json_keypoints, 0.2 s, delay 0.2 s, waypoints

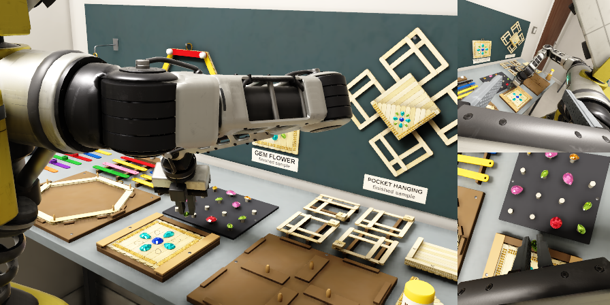R 415 -90 855, 44 11 -89, 25 -97 0, 12. L 208 249 1233, 30 -93 -22, -94 -33 12, 110. Base. Camera -388 -503 1288, 88 35 -32, 37 -93 2
{"right": {"points": [361.6, -103.8, 961.5, 410.7, -75.1, 854.7, 418.4, -105.7, 854.7]}, "left": {"points": [172.4, 361.0, 1259.1, 147.2, 228.1, 1240.9, 269.0, 270.7, 1225.2]}, "base": [0.0, 0.0, 0.000]}

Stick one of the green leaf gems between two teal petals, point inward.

{"right": {"points": [344.9, -93.1, 961.5, 399.9, -80.4, 854.7, 399.2, -108.3, 854.7]}, "left": {"points": [172.3, 361.4, 1259.0, 147.0, 228.5, 1240.9, 268.9, 271.1, 1225.1]}, "base": [-0.5, 0.0, 0.000]}
